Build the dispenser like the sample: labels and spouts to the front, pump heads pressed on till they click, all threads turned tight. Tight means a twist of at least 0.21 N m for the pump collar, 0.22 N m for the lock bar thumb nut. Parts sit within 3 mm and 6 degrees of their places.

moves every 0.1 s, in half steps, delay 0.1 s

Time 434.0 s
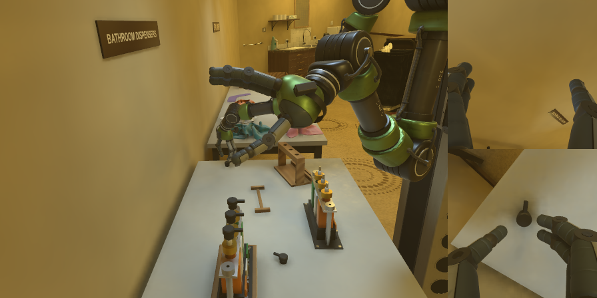C522 R491647600500600500569500428039t500471645i512527646m488527647e578564555 L498530368402508481519573434126t500575645i512426647m488426647e600576419

R504534499t500507499i500495500m500494499
Rt500501500i500499500m500499500
Rm500501500
Rt500502501i500497501m500497501
hold
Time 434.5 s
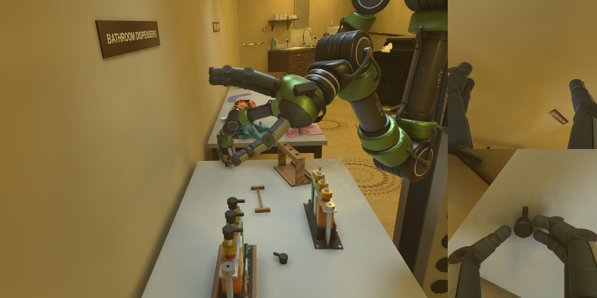C522 R491654600500600500569500428030t500476645i512524646m488523646e576562556 L498530368402508481519572434126t500575645i512426647m488426647e600576419

Rt500504500i500496500m500495500
Rt500505500i500494500m500494500
Rt500505500m500494500
Rt500505500i500495500m500494500
Rt500502499i500498499m500498499
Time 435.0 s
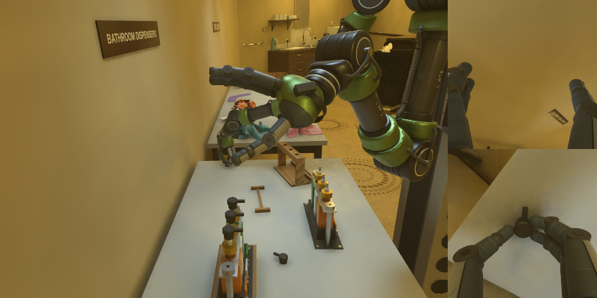C522 R491654600500600500569500428020t500481646i512518647m488517647e576562556 L498530368402508481519573434126t500575645i512426647m488426647e600576419

Rt500507497i500495498m500495497
Rt500512495i500491496m500491496
Rt500513495i500490496m500490496
hold
hold
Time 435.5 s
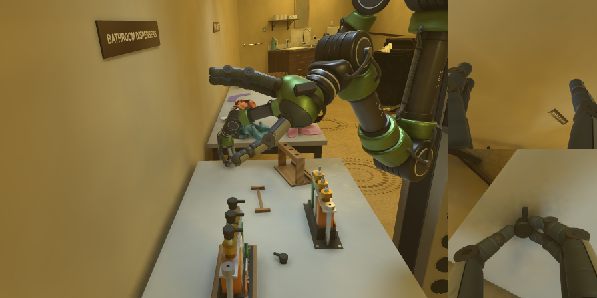C522 R491654600500600500569500428017t500482645i512517646m488516646e576562556 L498530368402508481519573434126t500575645i512426647m488426647e600576419

R502486500
R502474500
R502464500
R502462500
R502472500
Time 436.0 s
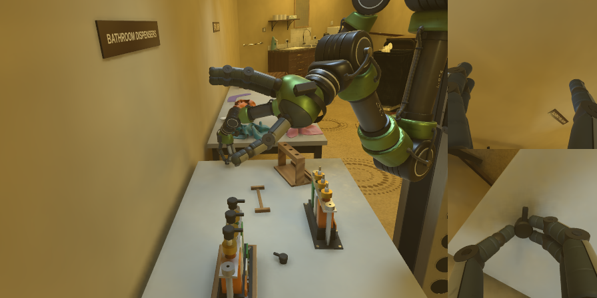C522 R491650600500600500569500428017t500482645i512517646m488516646e577563555 L498530368402508481519573434126t500575645i512426647m488426647e600576419

hold
hold
hold
hold
B500503500
B500511500
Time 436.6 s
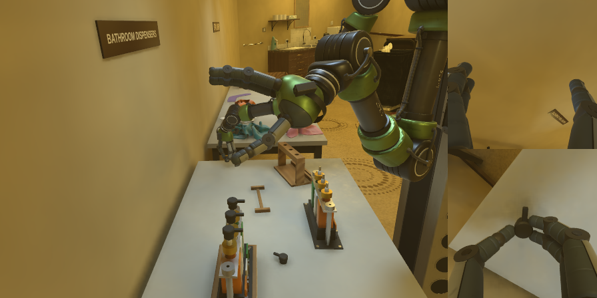C522 R491648600500600500569500428017t500482645i512517646m488516646e579564555 L498530368402508481519572434126t500575645i512426647m488426647e600576419

B500524500
B500537500
B500548500
B500555500
B499560499
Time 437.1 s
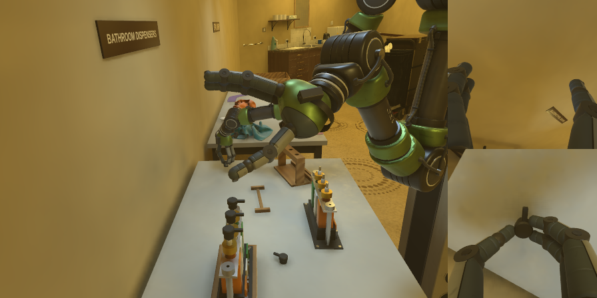C522 R489648584500600500569500428017t500482645i512517646m488516646e577564541 L496530352402508481519572434126t500575645i512426647m488426647e599576405

B499562499
B500561499
B500556500
B500549500
B500540500
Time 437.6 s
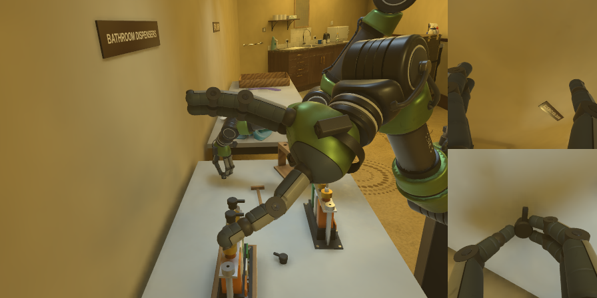C522 R487648552500600500569500428017t500482645i512517646m488516646e575564510 L493530320402508481519573434126t500575645i512426647m488426647e596576374

B500530500
B500517500
hold
hold
hold
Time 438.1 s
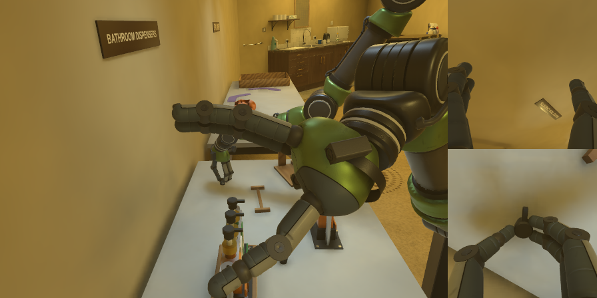C522 R486648541500600500569500428017t500482645i512517646m488516646e573564496 L492530309402508481519573434126t500575645i512426647m488426647e594576361

hold
hold
hold
R501478496502502502500
R502458500503502506500
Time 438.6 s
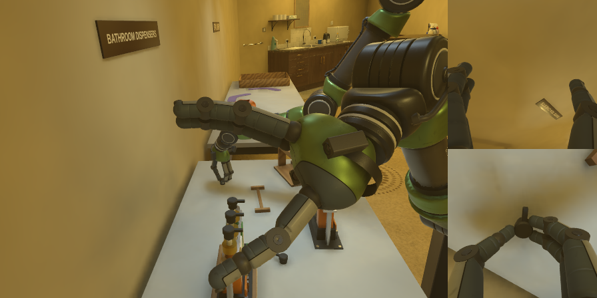C522 R486647542500600500569500428017t500482645i512517646m488516646e574564496 L492530309402508481519573434126t500575645i512426647m488426647e594576361

R502424502504506512500
R502394500506508517500
R501368496510512525500
R505354489512516529500
R517354477511518533500
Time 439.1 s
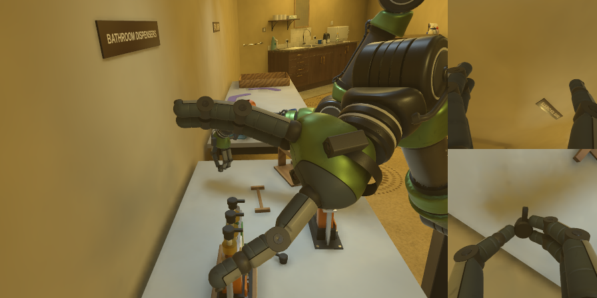C522 R485630542489599505565511424017t500482645i512517646m488516646e581569493 L492530310402508481519572434126t500575645i512426647m488426647e594576361

R533362465509520535500
R558380449507520535500
R582398436507522537500
R605420427505522538500
R620438419502522540500
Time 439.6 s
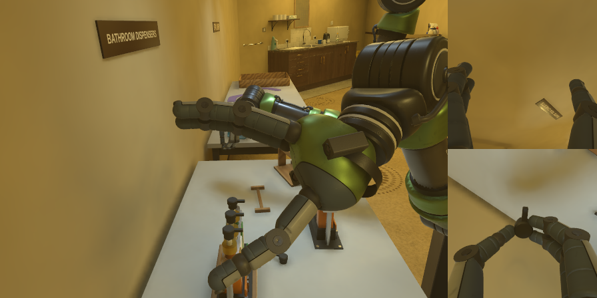C522 R494604533467593515548530418017t500482645i512517646m488516646e598575484 L492530310402508481519573434126t500575645i512426647m488426647e594576361

R627452415497522539500
R631462415495522537500
R634472417493522535500
R636478418491522534500
R638484420486520530500
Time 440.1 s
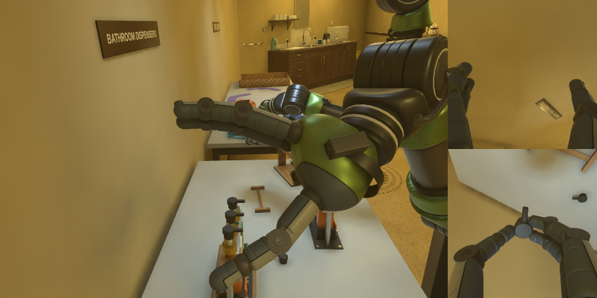C522 R519595515446582521525539411017t500482645i512517646m488516646e633576474 L492530310402508481519573434126t500575645i512426647m488426647e594576361

R638488422484518529500
R639492424483516523500
R637496426480514519500
R626500434482510515500
R613504442481508509500
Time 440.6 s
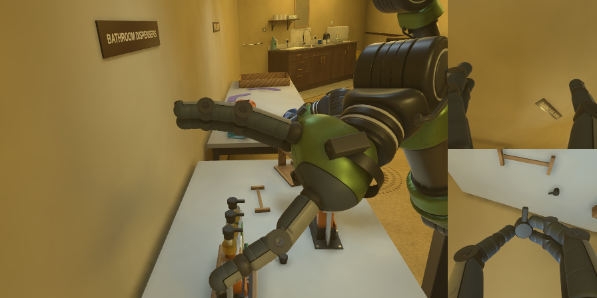C522 R546592498435573520507532405017t500482645i512517646m488516646e666563484 L492530310402508481519573434126t500575645i512426647m488426647e594576361

R598508452482506503500
R587514457482506490500
R572518466482504470500
R559520472483504450500
R543522476482504432500
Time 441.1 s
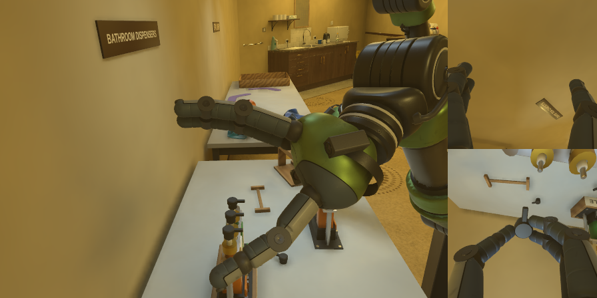C522 R565594489439578513504519402017t500482645i512517646m488516646e668552516 L492530310402508481519572434126t500575645i512426647m488426647e594576361

R531520479483502422500
R518518485485502423500
R509518491486500429500
R501524496490500443500
R500526500492500457500
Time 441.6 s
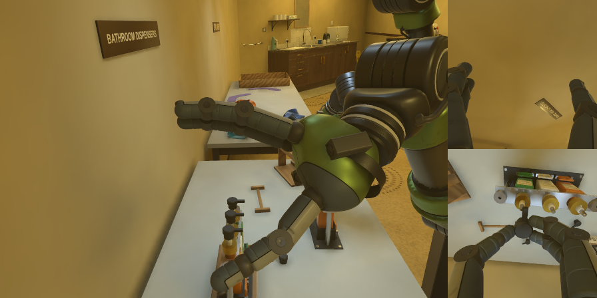C522 R571599485485599503508504400017t500482645i512517646m488516646e662564493 L492530309402508481519573434126t500575645i512426647m488426647e594576361

R500520502
R502510502498500488500
hold
hold
hold
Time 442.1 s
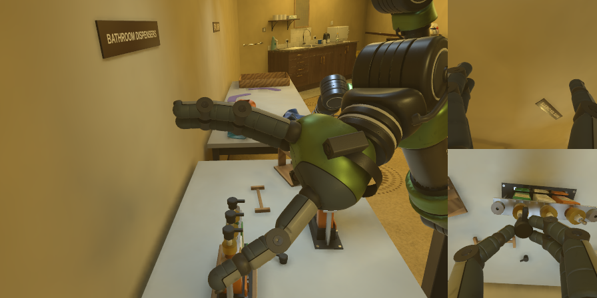C522 R571602485500600500508500400017t500482645i512517646m488516646e654569486 L492530310402508481519573434126t500575645i512426647m488426647e594576361

R502500502
hold
hold
R502502502
R501504506
R501508510498500500500
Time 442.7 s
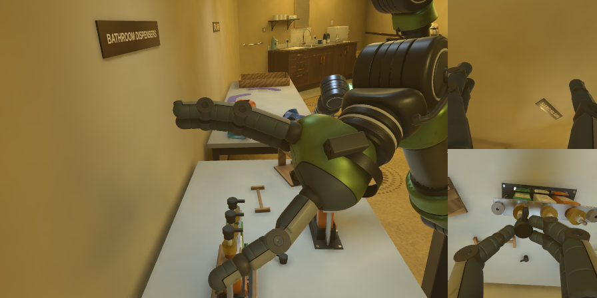C522 R571602485500600500508500400017t500482645i512517646m488516646e654569486 L492530310402508481519573434126t500575645i512426647m488426647e594576361

R501510510
R501512508
R501512504
R502514502
R502514500
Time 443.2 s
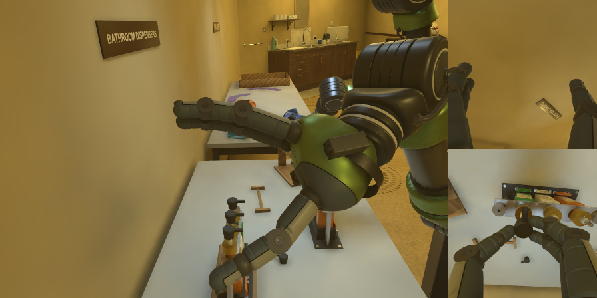C522 R571605487500600499508499400017t500482645i512517646m488516646e655569484 L492530310402508481519573434126t500575645i512426647m488426647e594576361

R502514500
R502514500
R502514502
R502514502
R502516502
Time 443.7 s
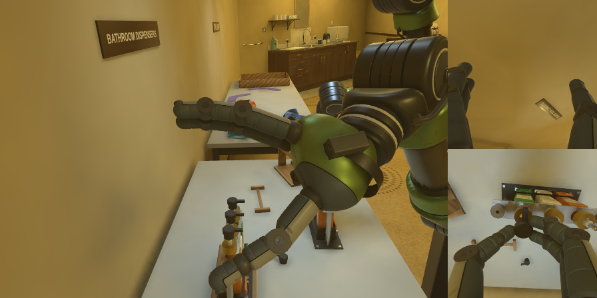C522 R571607487500600500508500400016t500483645i512517646m488516646e656569484 L492530310402508481519573434126t500575645i512426647m488426647e594576361

R502518502
R502498502
hold
hold
hold
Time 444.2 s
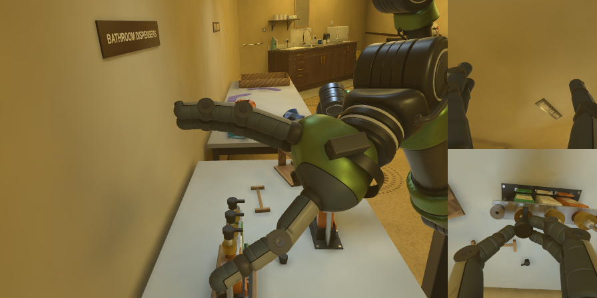C522 R571608487500600500508500400016t500483645i512517646m488516646e656568484 L492530310402508481519573434126t500575645i512426647m488426647e594576361

hold
hold
Rt500517493i500484494m500486495
R502496502t500527486i500477489m500478490
R502498502t500529484i500474488m500475489
R502504502t500529484
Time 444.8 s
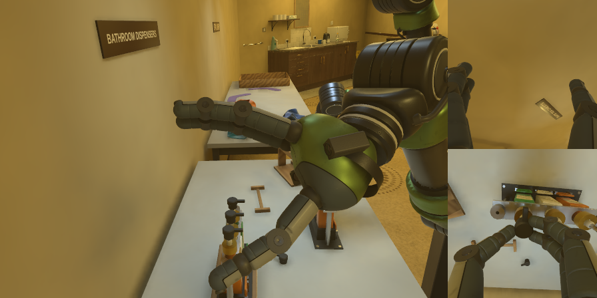C522 R571608487500600500508500400015t500484644i512516646m488515646e656568484 L492530310402508481519573434126t500575645i512426647m488426647e594576361

R502510500
R502512500m500475488
R502516500t500528485
R502520502
R503524504
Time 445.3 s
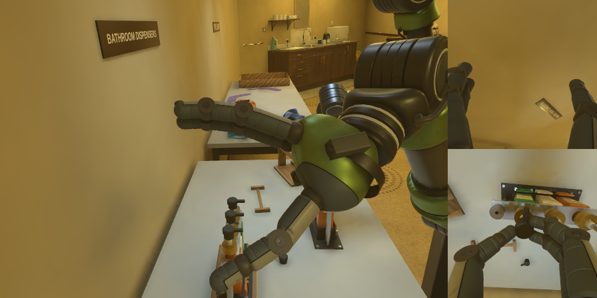C522 R571609487499600500508500400014t500484643i512516646m488515646e656568484 L492530309402508481519573434126t500575645i512426647m488426647e594576361

R503526504
R502526502
R502530502
R502532502
Rt500528485i500476490
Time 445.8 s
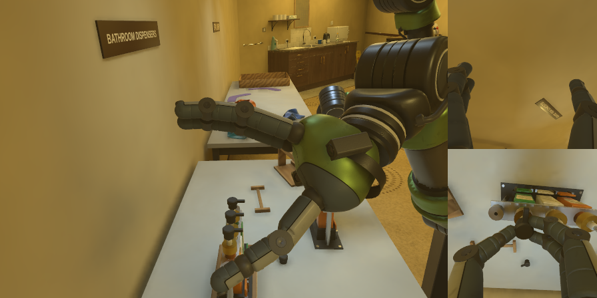C522 R571610487499600500508500400014t500484643i512516645m488515646e656568484 L493530309402508481519573434126t500575645i512426647m488426647e594576361

R501500504500500500500
hold
hold
hold
hold
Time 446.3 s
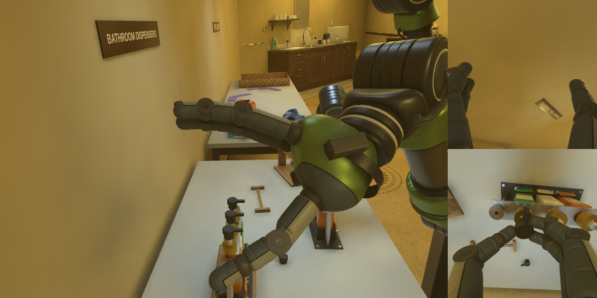C522 R571610487499600499508499400014t500484643i512516646m488515646e657568484 L492530310402508481519573434126t500575645i512426647m488426647e594576361

hold
R504504501
R502502502
hold
hold
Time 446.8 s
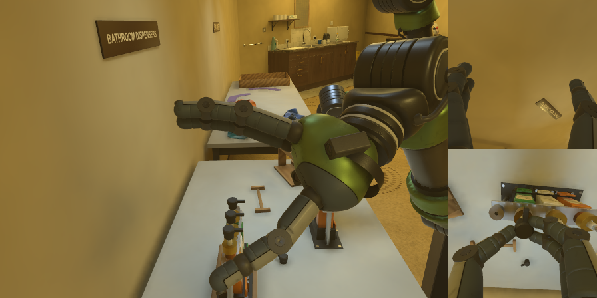C522 R571610487499600499508500400014t500484643i512516646m488515646e657568484 L492530310402508481519573434126t500575645i512426647m488426647e594576361

hold
R502504502t500522490i500481492m500481492
Rt500508497i500493498m500493498
R502504502500500498500t500499500i500501500m500501500
Rt500498500i500502500m500502500
Rt500497500i500503500m500503500
Rt500497500i500503500m500504500
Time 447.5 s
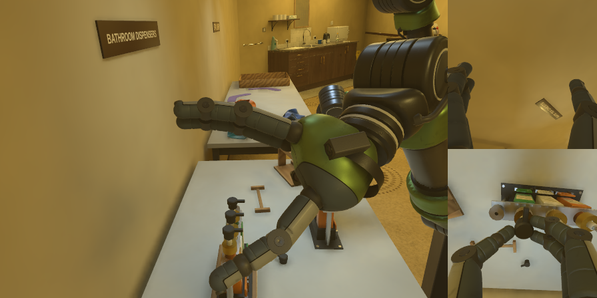C522 R571610487500600499508499400020t500481643i512519646m488517646e656568484 L492530310402508481519573434126t500575645i512426647m488426647e594576361

Rt500493501i500506500m500508500
Rt500495501m500508500
R502500500t500496501m500504500
Rt500498501
R502498500t500496501i500503500m500503500
R502480500
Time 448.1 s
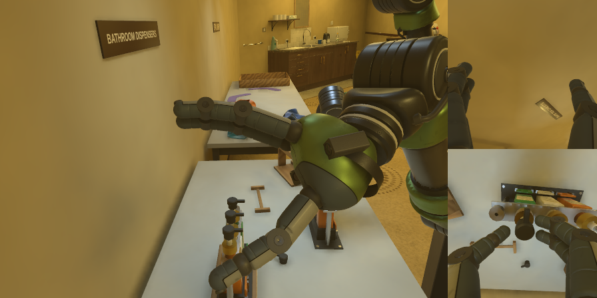C522 R571610487500600499508499400033t500475645i512525646m488525646e656568484 L492530310402508481519573434126t500575645i512426647m488426647e594576361

R502464500501500504500
R502460500502500516500
R504470499506500531500
R504480501508500543500
R504484501509500549500
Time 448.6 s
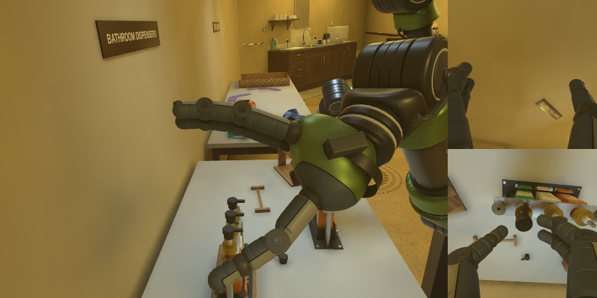C522 R571605487493600501508501400039t500471645i512528646m488528646e659567486 L492530310402508481519573434126t500575645i512426647m488426647e594576361

R500486500509500551500
R496486501509500551500
R490486499509500551500
R482486501507498551500
R466482501504498544500
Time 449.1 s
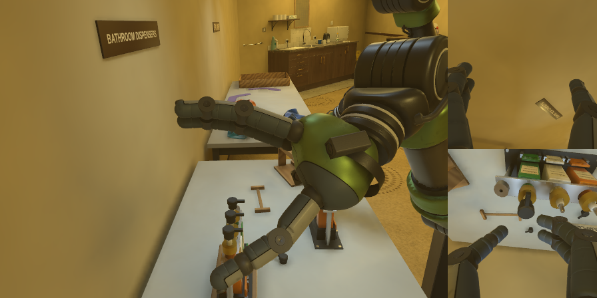C522 R570602487459591508506512401039t500471645i512528646m488528646e669556505 L492530310402508481519573434126t500575645i512426647m488426647e594576361

R447480499501500534500
R415482496495504521500
R386484496489510508500
R358490496479520497500
R344496498472530490500
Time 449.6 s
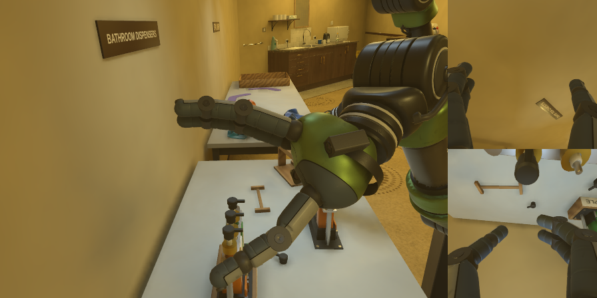C522 R557598487440580509501512401039t500471645i512528646m488528646e667559502 L492530310402508481519572434126t500575645i512426647m488426647e594576361

R336506497467540482500
R336514495463546479500
R339524492461552483500
R345534489462554489500
R359548488467554497500
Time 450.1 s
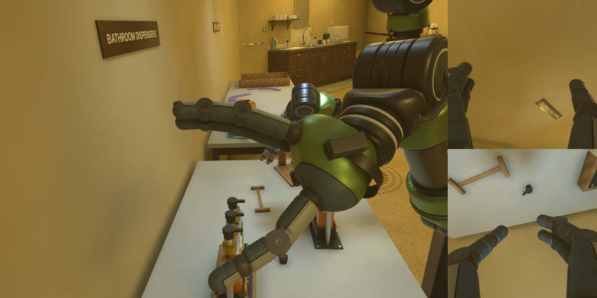C522 R524601486451587505474491404039t500471645i512528646m488528646e628576479 L492530310402508481519573434126t500575645i512426647m488426647e594576361

R379560485470550500500
R409580485475544495500
R440598486480538489500
R470618490485530478500
R493630491488522469500
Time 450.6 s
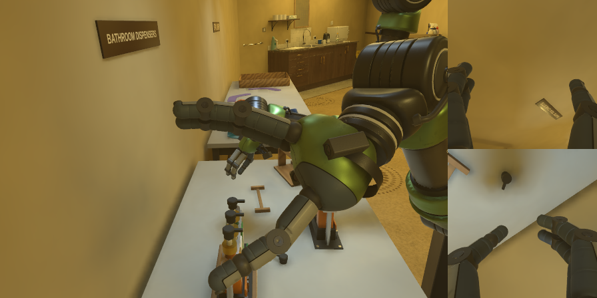C522 R500615484456590503443474422039t500471645i512528646m488528646e599575476 L492530310402508481519573434126t500575645i512426647m488426647e594576361

R503624494492514459500
R506610497495506452500
R504584499497502450500
R504562501500500454500
R502544500499500464500
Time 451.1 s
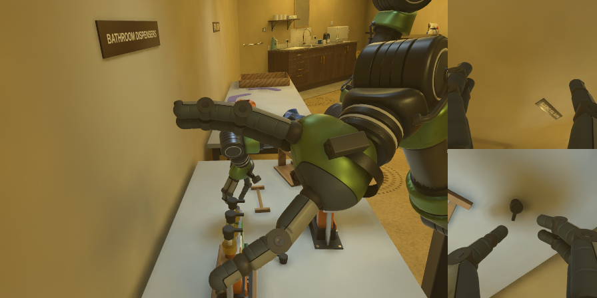C522 R499639482482598501430488430039t500471645i512528646m488528646e582570475 L492530310402508481519573434126t500575645i512426647m488426647e594576361

R504536499498500474500
hold
R504512501
hold
hold
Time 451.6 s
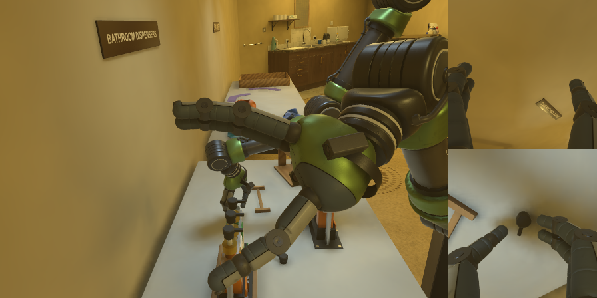C522 R500646482500600500428500430039t500471645i512528646m488528646e569564475 L492530310402508481519573434126t500575645i512426647m488426647e594576361

hold
hold
R500514500t500501500
R500530500500502500500t500505499i500497500m500496500
R500540502t500501500i500499500m500499500
R500540502t500505499i500496500m500496500
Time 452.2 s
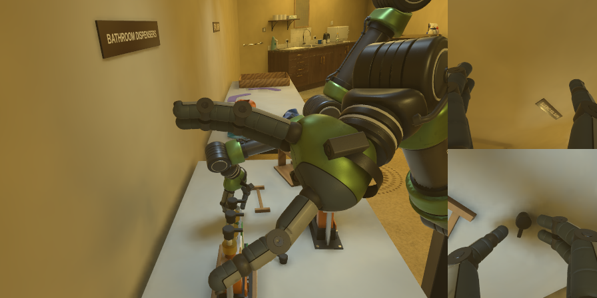C522 R499649482500600500428500430037t500473645i512527646m488528646e568563475 L492530310402508481519573434126t500575645i512426647m488426647e594576361

R500526502t500500501i500498500m500498500
Rt500504500i500497500m500497500
Rt500499500i500500501m500499500
Rt500503500i500497500m500497500
Rt500504500i500496500m500496500
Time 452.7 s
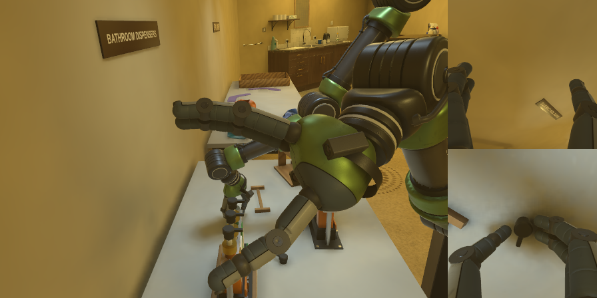C522 R499654482501600500428500431030t500476645i512524646m488524646e565561474 L492530310402508481519573434126t500575645i512426647m488426647e594576361

Ri500495500m500496500
Rt500504500i500495500m500496500
Rt500504500i500495500m500496500
Rt500504500i500495500m500496500
Rt500499500i500501500m500496500
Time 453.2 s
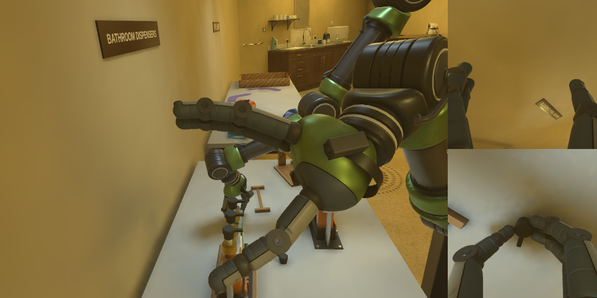C522 R499654482501600500428500431020t500481645i512518647m488519646e565561474 L492530310402508481519573434126t500575645i512426647m488426647e594576361

Rt500502499i500498499m500499500
Rt500508497i500494497m500496498
Rt500510497i500492498m500495498
Ri500493498
Rm500494498
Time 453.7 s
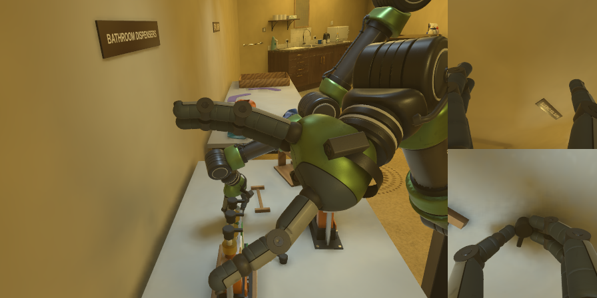C522 R499654482501600500428500431018t500482645i512517646m488517646e565561474 L492530310402508481519573434126t500575645i512426647m488426647e594576361

hold
hold
R502486500
R502474500
R502464500
R504464501
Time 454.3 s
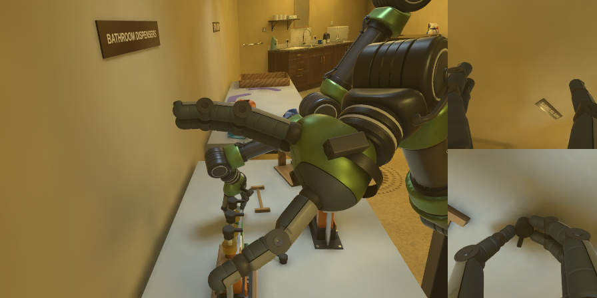C522 R499652482500600500428500431017t500483645i512517647m488517646e566562474 L492530310402508481519573434126t500575645i512426647m488426647e594576361

R504474501
hold
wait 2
R502498502
R502488502e496486499 L502488502e500488500
R502472502e496470499 L504472501e500472500
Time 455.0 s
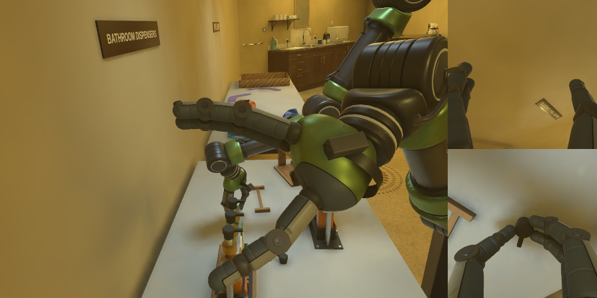C522 R499648482501600500428500431017t500483645i512517647m488517646e568563475 L492530310402508481519573434126t500575645i512426647m488426647e594576361

R502454502e496454499 L504454501e498456500
R502448502e496446499 L504448501e500448500
R502452500e496448499 L502452502e500452500
R502470500e496464499 L502468502e500466500
hold
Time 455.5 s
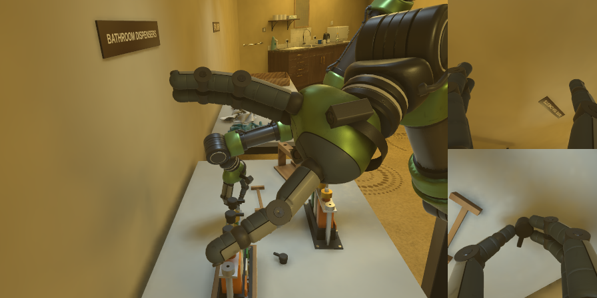C522 R499640482500600500428500431017t500483645i512517647m488517646e568556475 L492522310402508481519573434126t500575645i512426647m488426647e594568361

hold
hold
R502490502501502506500
R504482501502504512500
R506468501501508524500
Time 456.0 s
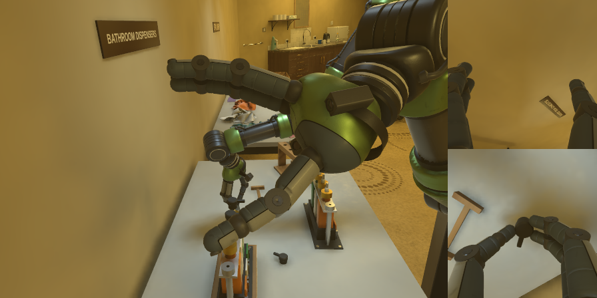C522 R499638482500600500428500431017t500483645i512517647m488517646e568554475 L492521310402508481519573434126t500575645i512426647m488426647e595567361

R508454501499512535500
R512440500496520545500
R516428498493526553500i500492497
R522416495490536560500t500509497i500491497m500492497
R529406494483544563500t500510496i500490497m500491497
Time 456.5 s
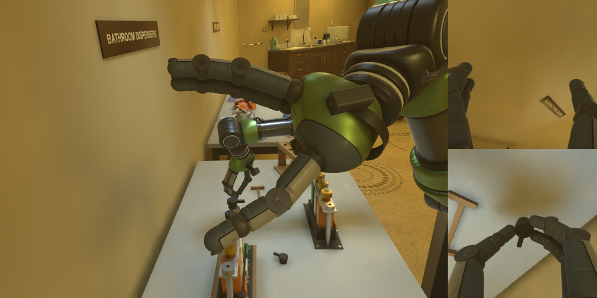C522 R500629482476597501423481439017t500483645i512517646m488517646e586562476 L492521310402508481519573434126t500575645i512426647m488426647e595567361

R543402490474550560500t500511496
R556404484465554555500
R572412478455558543500
R583422474447562528500
R593434471441564514500
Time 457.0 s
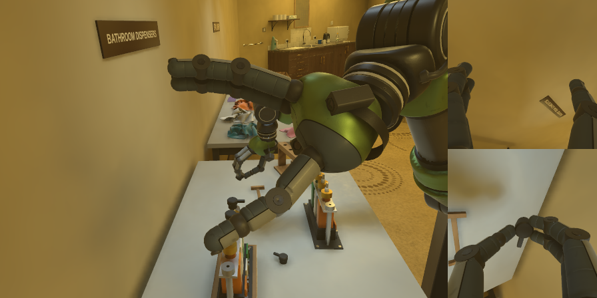C522 R508610479440580501423442473017t500483645i512517646m488517646e613567477 L492521310402508481519573434126t500575645i512426647m488426647e595567361

R599444468438562505500
R602454465437560497500
R602460467436560493500
R604466465438560487500
R604470465441560480500
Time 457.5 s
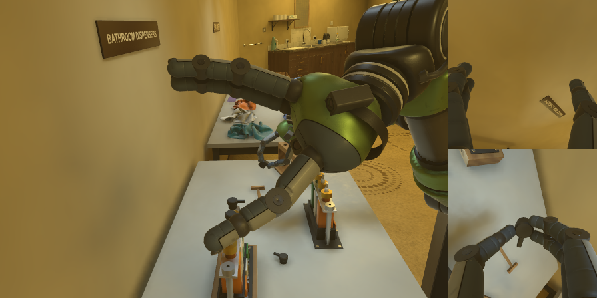C522 R527598472435576497428439534017t500483645i512517646m488517646e634566477 L492521310402508481519573434126t500575645i512426647m488426647e594566361

R606474465443560472500
R608476463448560463500
R608482463455560454500
R610488462464558448500
R606498463476554441500
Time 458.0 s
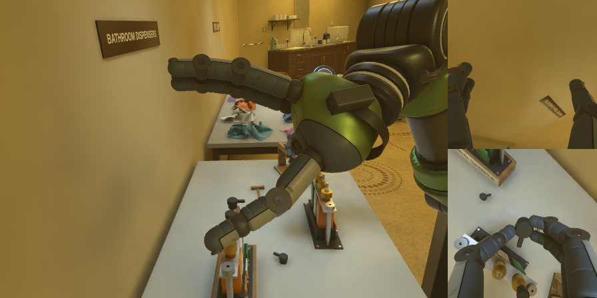C522 R549593464448585492445475580017t500483645i512517646m488517646e651561474 L492521310402508481519573434126t500575645i512426647m488426647e594566361

R596510466487548437500
R573528474499538437500
R550542481510528442500
R525548488512518454500
R509544495512512468500
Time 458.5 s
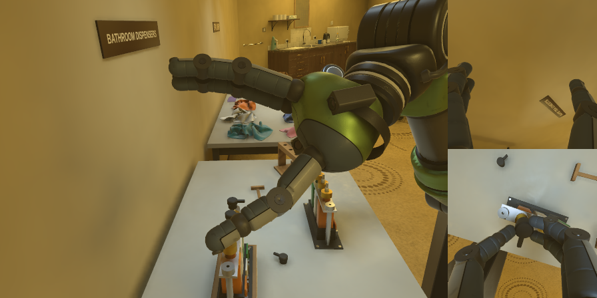C522 R567596457485599495470500595017t500483645i512517646m488517646e654560478 L492521310402508481519573434126t500575645i512426647m488426647e594566361

R504530499507506481500
hold
hold
hold
R502500500
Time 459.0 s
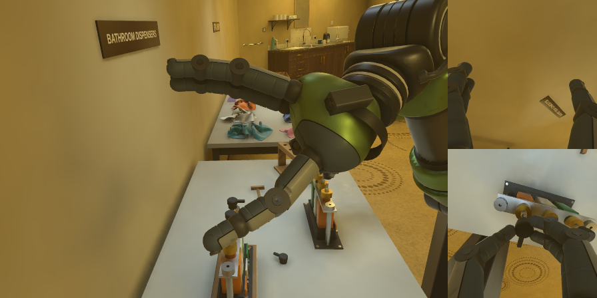C522 R568602456500600501475499597017t500483645i512517646m488517646e649562480 L492521310402508481519573434126t500575645i512426647m488426647e594566361

hold
hold
hold
R502502502500500502500
R503504504501502506500
R505508505501502508500
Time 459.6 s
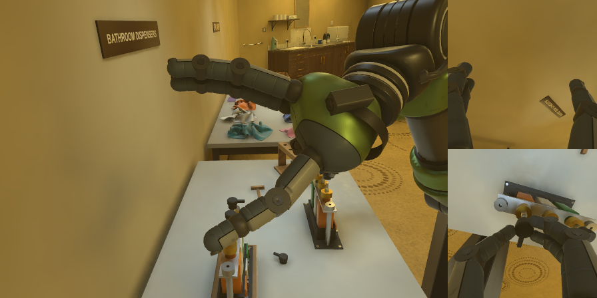C522 R568603456500600501475499597017t500483645i512517646m488517646e648562480 L492521310402508481519573434126t500575645i512426647m488426647e594566361

R505512503
R502514502
R502516502
R502514500
R502514502
